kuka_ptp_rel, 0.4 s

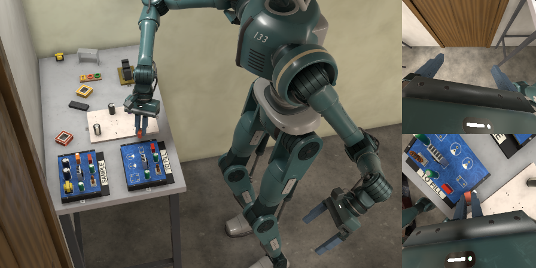R joints 74 37 -100 100 -113 55 16, 469 -91 888, 20 26 -95, 80 -60 1, 11. L joints -35 16 84 117 -96 90 -66, 174 558 1017, 75 -2 -66, -24 -94 -23, 110. Torso joints 479. Base. Camera 760 1230 2300, -25 -64 -73, -93 36 0

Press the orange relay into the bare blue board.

R: PTP_REL {A1 -0.01, A2 -7.24, A3 0.92, A4 -11.53, A5 14.46, A6 0.03, A7 -33.99}
R: GRIP(0.0)
L: PTP_REL {A1 -0.02, A2 -0.04, A3 0.04, A4 0.08, A5 0.03, A6 0.01, A7 0.02}
